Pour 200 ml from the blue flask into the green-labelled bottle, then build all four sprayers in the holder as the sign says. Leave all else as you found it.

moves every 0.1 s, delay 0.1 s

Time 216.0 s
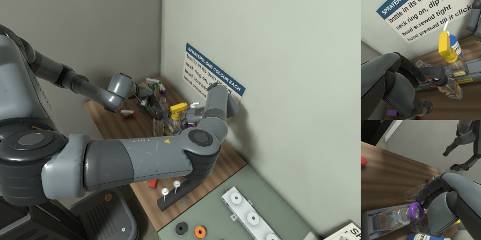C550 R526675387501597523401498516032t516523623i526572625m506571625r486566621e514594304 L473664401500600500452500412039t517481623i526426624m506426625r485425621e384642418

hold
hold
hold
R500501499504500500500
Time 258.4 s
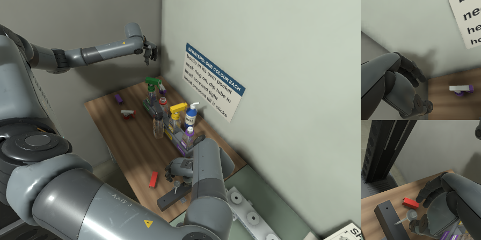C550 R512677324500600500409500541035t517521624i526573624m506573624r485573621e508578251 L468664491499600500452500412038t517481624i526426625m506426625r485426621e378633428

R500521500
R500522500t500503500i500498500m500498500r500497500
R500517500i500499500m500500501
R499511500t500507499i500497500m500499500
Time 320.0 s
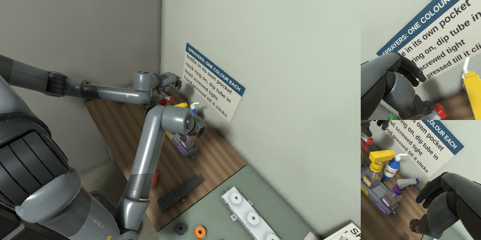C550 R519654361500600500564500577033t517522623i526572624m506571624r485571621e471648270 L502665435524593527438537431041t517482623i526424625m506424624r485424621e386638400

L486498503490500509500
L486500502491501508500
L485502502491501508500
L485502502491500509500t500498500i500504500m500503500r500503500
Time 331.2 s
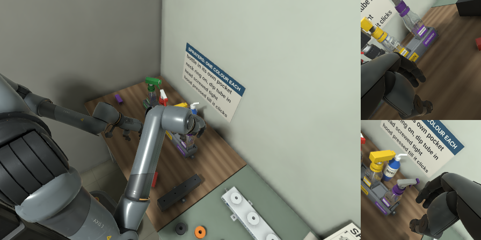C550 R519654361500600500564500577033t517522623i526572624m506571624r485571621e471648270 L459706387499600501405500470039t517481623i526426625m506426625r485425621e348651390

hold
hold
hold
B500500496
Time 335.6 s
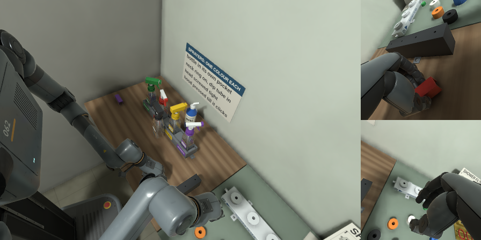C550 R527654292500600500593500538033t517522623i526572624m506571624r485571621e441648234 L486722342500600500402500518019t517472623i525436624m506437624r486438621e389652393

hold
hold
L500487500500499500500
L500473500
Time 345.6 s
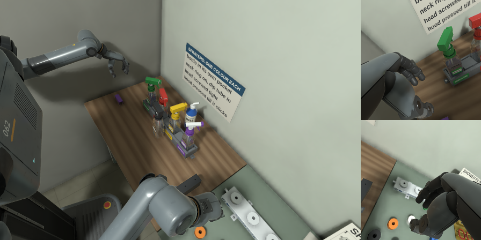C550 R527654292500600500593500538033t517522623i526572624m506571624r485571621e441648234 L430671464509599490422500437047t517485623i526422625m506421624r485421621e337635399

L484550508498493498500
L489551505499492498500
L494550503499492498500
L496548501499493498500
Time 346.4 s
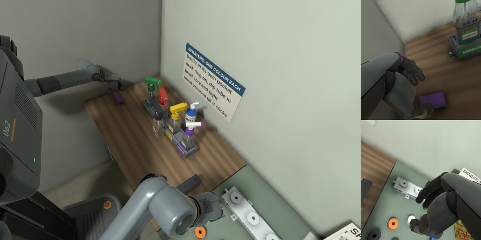C550 R527654292500600500593500538033t517522623i526572624m506571624r485571621e441648234 L421709469515598487435500424047t517485623i526422625m506421624r485421621e343644389

hold
hold
hold
L500506500500499500500
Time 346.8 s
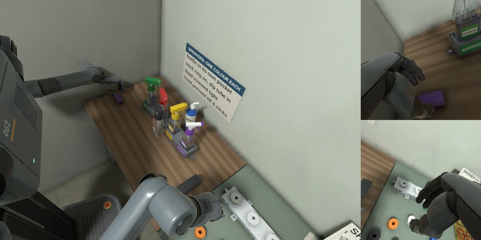C550 R527654292500600500593500538033t517522623i526572624m506571624r485571621e441648234 L421710468515598487435500424047t517485623i526422625m506421624r485421621e343644388

L500513500
L500519500
L500521500t500497500i500503500m500502500r500503500
L500519500t500495500i500502500m500501500
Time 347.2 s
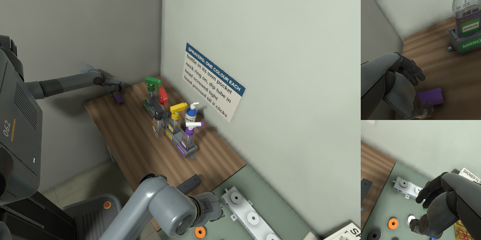C550 R527654292500600500593500538033t517522623i526572624m506571624r485571621e441648234 L421715469515598487436500424047t517485623i526422625m506421624r485421621e345645388

L500514500t501483498i499508499m500504500
L499508500t500498500i500501500m500501500
Lt500504500m500501500
hold
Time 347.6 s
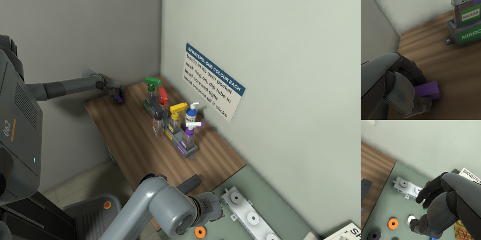C550 R527654292500600500593500538033t517522623i526572624m506571624r485571621e441648234 L421721469515598487435500424032t517474623i526427624m506424624r485424621e347646389

Lt500499500i500502500m500502500r500502500
Li500505500m500504500r500505500
Lm500504500
Lt500497500i500504500m500504500r500505500
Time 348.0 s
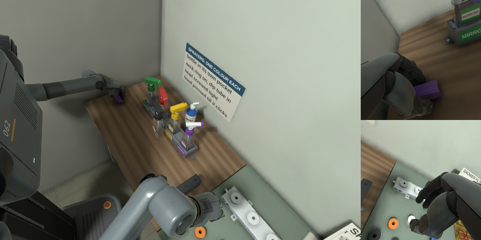C550 R527654292500600500593500538033t517522623i526572624m506571624r485571621e441648234 L421721469515598487436500424036t517479623i526427625m506426624r485426621e347646389

Lt500497500i500504500m500504500r500505500
Li500504500m500504500r500505500
Lt500497500i500504500m500504500r500505500
Lt500497500i500504500m500504500r500505500
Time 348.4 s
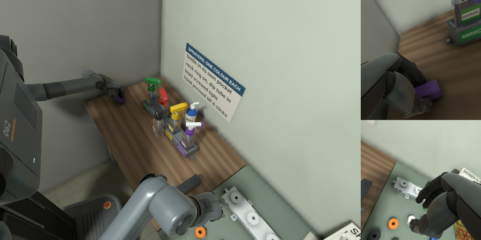C550 R527654292500600500593500538033t517522623i526572624m506571624r485571621e441648234 L421721469515598487436500424027t517476623i525432625m506431624r486432621e347646389

Lt500497500i500504500m500504500r500505500
Lt500501500i500502500m500504500r500505500
Li500499500m500504500r500499500
Lm500505500
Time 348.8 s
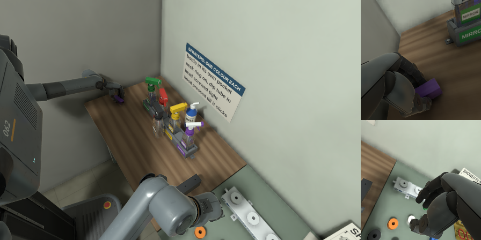C550 R527654292500600500593500538033t517522623i526572624m506571624r485571621e441648234 L421721469515598487436500424023t517475624i525436625m506436624r486437621e347646389

Lt499498500i500501500m500499500r500501500
Lt501484497i499509498m500503499r500502499
Lt503470491i499517495m500507497r500504499
Lt504463484i498521491m500511495r500505498
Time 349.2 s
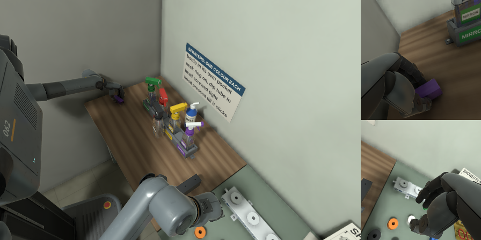C550 R527654292500600500593500538033t517522623i526572624m506571624r485571621e441648234 L421721469515598487436500424021t517474623i525437625m506437625r486437621e347646389

Lm500511495
Lt504464485i498523491m500513495
hold
Lt504464484
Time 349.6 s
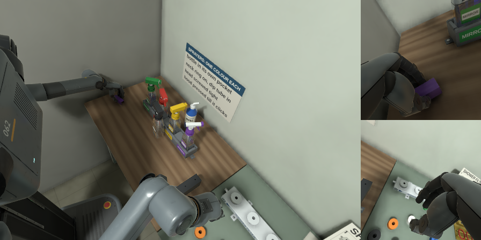C550 R527654292500600500593500538033t517522623i526572624m506571624r485571621e441648234 L421721469515598487436500424018t517472623i525437624m506437624r486438621e347646389

hold
L500498500
L500488500500499500500
L501474500
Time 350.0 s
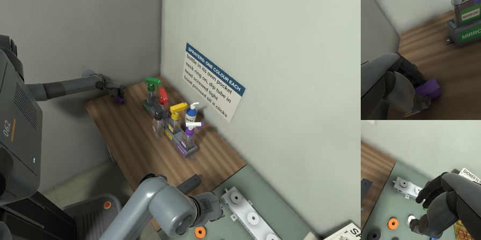C550 R527654292500600500593500538033t517522623i526572624m506571624r485571621e441648234 L421721469515598487436500424018t517472623i525437625m506438625r486438620e347646389

L501461498500496500500
L503451497500493500500
L505446495499492500500
L509446494499493500500
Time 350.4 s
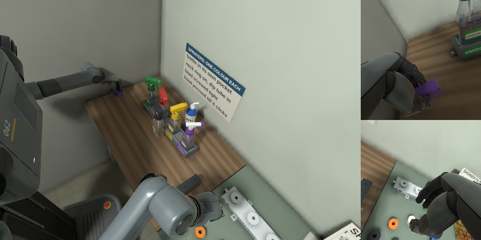C550 R527654292500600500593500538033t517522623i526572624m506571624r485571621e441648234 L422705468516598489441501420018t517472623i525437625m506438625r486438620e344645385

L513448491499492500500
L516449488500492500500
L521451484500492500500
L526455481499492501500
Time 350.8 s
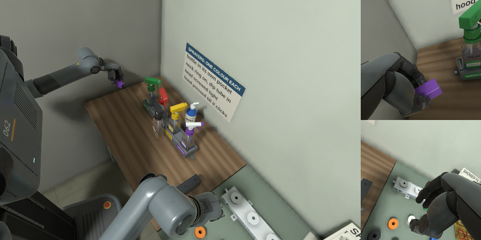C550 R527654292500600500593500538033t517522623i526572624m506571624r485571621e441648234 L427682464518598490451500413018t517472623i525437625m506438625r486438620e344646384

L531460478499493501500
L535464475500493500500
L538470472500492500500
L540475470499492500500
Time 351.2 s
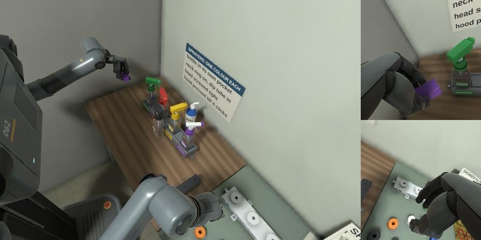C550 R527654292500600500593500538033t517522623i526572624m506571624r485571621e441648234 L439664455518598492461500408018t517472623i525437625m506438625r486438620e353649386

L542480468499492500500
L543485467500493500500
L544490467500493500500
L545493467500492500500
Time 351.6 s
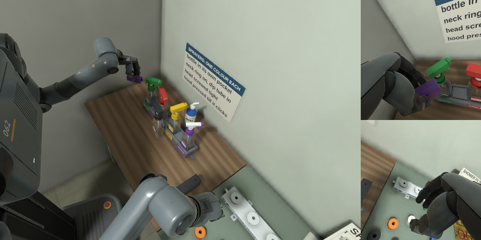C550 R527654292500600500593500538033t517522623i526572624m506571624r485571621e441648234 L457655441519598494473500404018t517472623i525437625m506438625r486438620e369653389

L545496466499492500500
L545498466499493500500
L545499466499493500500t505464484m500513494r500504499
L544500466500492500500e541493500
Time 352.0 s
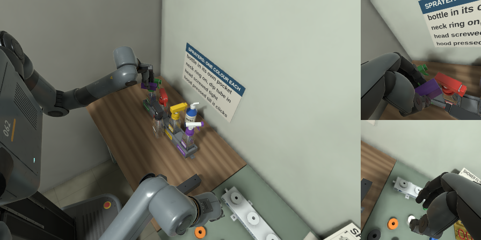C550 R527654292500600500593500538033t517522623i526572624m506571624r485571621e441648234 L476653427520598496485499401018t517472623i525437625m506438625r486438620e388654388

L544501466500492500500e540489504
L543501467500492500500e541488497
L544502467499492500500
L545502466499492500500
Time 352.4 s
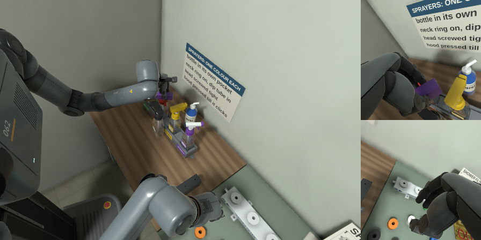C550 R527654292500600500593500538033t517522623i526572624m506571624r485571621e441648234 L495654413520598499497499400018t517472623i525437625m506438625r486438621e406650387

L545503465500492500500
L544505466500493499500
L542508468500493499500e536477486
L539512470500493499500e534474495
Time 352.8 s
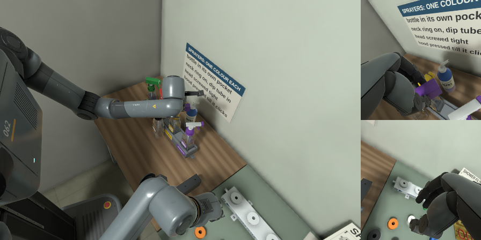C550 R527654292500600500593500538033t517522623i526572624m506571624r485571621e441648234 L515655398520598501510499400018t517472623i525437625m506438625r486438621e425643377

L525517481500495500500e521482501
L510520493499497500500e507494501
L502515499
hold
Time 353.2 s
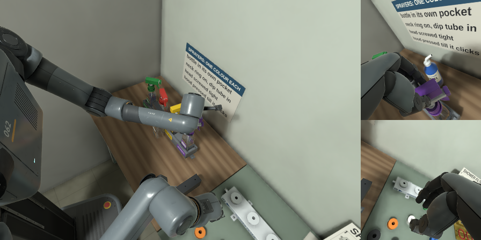C550 R527654292500600500593500538033t517522623i526572624m506571624r485571621e441648234 L526662389520598503518500402018t517472623i525437625m506438625r486438621e435635376

hold
hold
hold
L500502502497504500500
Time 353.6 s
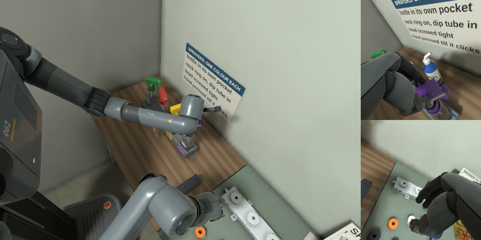C550 R527654292500600500593500538033t517522623i526572624m506571624r485571621e441648234 L526663389520598502518499402018t517472623i525437625m506438625r486438621e434635376

L499503504495506501500
L498504504497505501500
L499504502499502500500
L500505500
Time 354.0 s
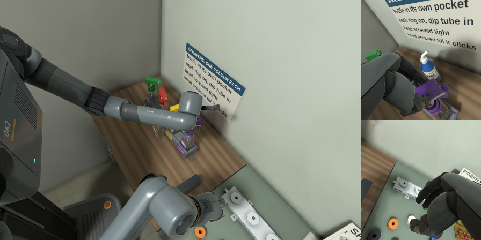C550 R527654292500600500593500538033t517522623i526572624m506571624r485571621e441648234 L526665390519598497512495401018t517472623i525437625m506438625r486438621e433637378

L501506499
L500506499
L500505500
L500505501
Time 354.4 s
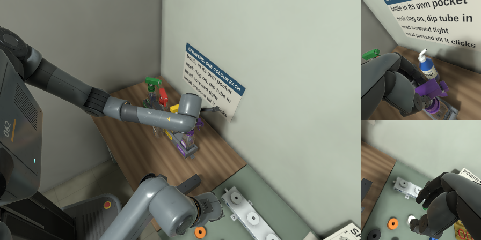C550 R527654292500600500593500538033t517522623i526572624m506571624r485571621e441648234 L526667390519598497511494401018t517472623i525437625m506438625r486438621e432637377

L501505501
L502506500
L502505500
L501505500
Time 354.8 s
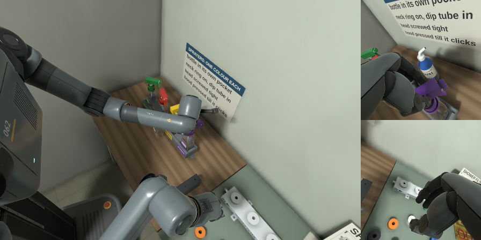C550 R527654292500600500593500538033t517522623i526572624m506571624r485571621e441648234 L527670390519598497511494401018t517472623i525437625m506438625r486438621e432637377

L500505500
L500505500
L500505500
hold
